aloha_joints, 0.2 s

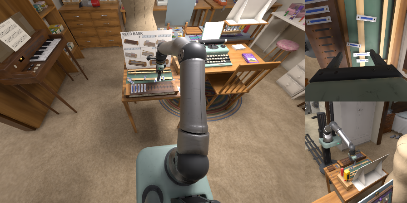R joints 9 52 18 71 -9 59 -81, 685 35 836, 0 10 -99, 100 -4 0, 87. Torso joints 451. Camera 4 143 1452, 57 -6 -82, -10 -100 0
[0.155, 0.907, 0.309, 1.232, -0.161, 1.029, -1.411, 0.79, 0.451]

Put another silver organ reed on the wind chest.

[0.112, 0.974, 0.248, 1.127, -0.225, 1.067, -1.384, 0.79, 0.452]
